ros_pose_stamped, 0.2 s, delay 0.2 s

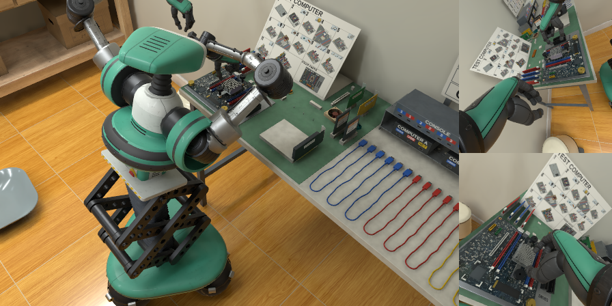R 431 64 963, 0 0 -100, 100 1 0, 20, tips 15 23 124, 15 71 125, 7 44 74, -10 40 66, -21 39 60. L 455 364 1025, 1 0 -100, -49 87 -1, 13, tips 15 -33 125, 24 -61 126, 7 -61 126, -10 -41 66, -21 -39 59. Base. Camera -416 -951 1964, 44 51 -74, 76 -65 -1
right_pose: {position: {x: 0.4310, y: 0.0644, z: 0.9629}, orientation: {x: -0.703, y: -0.711, z: -0.002, w: 0.001}}
right_gripper: {position: 0.0196}
right_thumb: {thumb_x: 0.0150, thumb_y: 0.0228, thumb_z: 0.1241}
right_index: {index_x: 0.0152, index_y: 0.0712, index_z: 0.1254}
right_middle: {middle_x: 0.0066, middle_y: 0.0437, middle_z: 0.0745}
right_ring: {ring_x: -0.0097, ring_y: 0.0399, ring_z: 0.0660}
right_little: {little_x: -0.0211, little_y: 0.0388, little_z: 0.0597}
left_pose: {position: {x: 0.4549, y: 0.3644, z: 1.0249}, orientation: {x: -0.254, y: 0.967, z: -0.002, w: 0.005}}
left_gripper: {position: 0.0131}
left_thumb: {thumb_x: 0.0154, thumb_y: -0.0326, thumb_z: 0.1247}
left_index: {index_x: 0.0240, index_y: -0.0609, index_z: 0.1261}
left_middle: {middle_x: 0.0067, middle_y: -0.0606, middle_z: 0.1255}
left_ring: {ring_x: -0.0097, ring_y: -0.0406, ring_z: 0.0660}
left_little: {little_x: -0.0213, little_y: -0.0395, little_z: 0.0595}
base: {forward: 0.0000, left: 0.0000, turn_left: 0.000}

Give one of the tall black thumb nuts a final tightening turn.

right_pose: {position: {x: 0.4538, y: 0.0640, z: 0.9645}, orientation: {x: -0.476, y: -0.879, z: -0.001, w: 0.000}}
right_gripper: {position: 0.0199}
right_thumb: {thumb_x: 0.0146, thumb_y: 0.0234, thumb_z: 0.1241}
right_index: {index_x: 0.0151, index_y: 0.0709, index_z: 0.1253}
right_middle: {middle_x: 0.0066, middle_y: 0.0438, middle_z: 0.0746}
right_ring: {ring_x: -0.0097, ring_y: 0.0399, ring_z: 0.0662}
right_little: {little_x: -0.0214, little_y: 0.0388, little_z: 0.0588}
left_pose: {position: {x: 0.4553, y: 0.3645, z: 1.0245}, orientation: {x: -0.254, y: 0.967, z: -0.001, w: 0.005}}
left_gripper: {position: 0.0137}
left_thumb: {thumb_x: 0.0154, thumb_y: -0.0322, thumb_z: 0.1247}
left_index: {index_x: 0.0240, index_y: -0.0608, index_z: 0.1261}
left_middle: {middle_x: 0.0068, middle_y: -0.0599, middle_z: 0.1256}
left_ring: {ring_x: -0.0097, ring_y: -0.0406, ring_z: 0.0661}
left_little: {little_x: -0.0209, little_y: -0.0395, little_z: 0.0592}
base: {forward: -0.0001, left: 0.0000, turn_left: 0.000}
